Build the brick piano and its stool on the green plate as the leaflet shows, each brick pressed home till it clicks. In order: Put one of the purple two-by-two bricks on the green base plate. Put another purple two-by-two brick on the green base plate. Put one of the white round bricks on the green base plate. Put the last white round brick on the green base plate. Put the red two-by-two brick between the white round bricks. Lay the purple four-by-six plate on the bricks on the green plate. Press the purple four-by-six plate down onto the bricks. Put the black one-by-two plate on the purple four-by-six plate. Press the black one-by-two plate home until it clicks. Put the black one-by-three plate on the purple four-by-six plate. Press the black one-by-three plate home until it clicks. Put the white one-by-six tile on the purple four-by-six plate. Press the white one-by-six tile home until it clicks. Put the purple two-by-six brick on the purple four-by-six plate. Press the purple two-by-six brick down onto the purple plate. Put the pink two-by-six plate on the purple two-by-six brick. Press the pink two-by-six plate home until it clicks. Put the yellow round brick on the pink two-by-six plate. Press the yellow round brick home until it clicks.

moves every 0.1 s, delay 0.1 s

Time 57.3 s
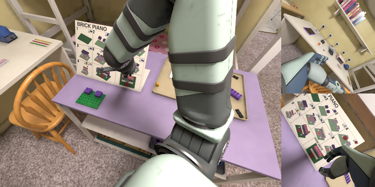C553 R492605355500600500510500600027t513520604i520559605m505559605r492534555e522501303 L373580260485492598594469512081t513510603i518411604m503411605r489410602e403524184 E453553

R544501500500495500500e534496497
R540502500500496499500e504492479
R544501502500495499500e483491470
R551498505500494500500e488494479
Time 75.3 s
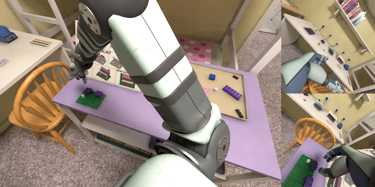C553 R436605353497600496421500562027t512519605i520559606m506559605r492534555e493512301 L373580260484492598594469512081t513510603i518411604m503411605r489410602e404524184 E453553

R560500504499505500500
R558501503499505500500
R559500504500506499500e525490501
R559500504500506499500
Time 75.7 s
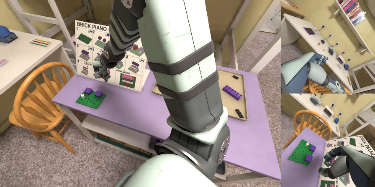C553 R463605355497600496427501568027t512519605i520559606m506559605r492534555e507504301 L373580260485492598594469512081t513510603i518411604m503411605r489410602e403524184 E453553

R559500503500506499500
R559501503500506499500
R559501504500506499500e518496502
R559501504500506499500e506499501
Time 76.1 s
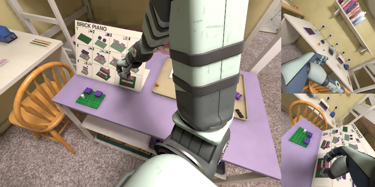C553 R488605357498600497433501574027t512519605i520559606m506559605r492534555e519501302 L373579260485492598594469512081t513510603i518411604m503411605r489410602e403523184 E453553

R558501503500506499500e499502503
R558501503500506500500e500504509
R560500504500507500500e502506514
R560501504500507500500e503508519
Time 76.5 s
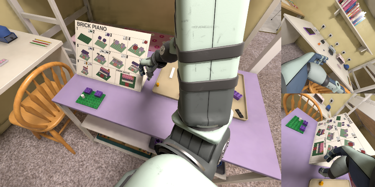C553 R512605359498600498440501580027t512519605i520559606m506559605r492534555e520502305 L373579260484492598594469512081t513510603i518411604m503411605r489410602e403523184 E453553

R559501504500507499500e505510523
R560500504500507499500e510512525
R560500504500506499500e523509522
R559501504500506500500e529510520
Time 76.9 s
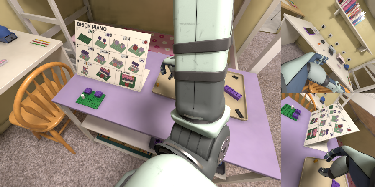C553 R537605361499600498448501585027t512519605i520559606m506559605r492534555e526506314 L373580260484492598594469512081t513510603i518411604m503411605r489410602e403524184 E453553

R559501503501506500500e530511519
R559501503501506499500e531512516
R559500504500506499500e531515517
R558500504500506500500e534515513
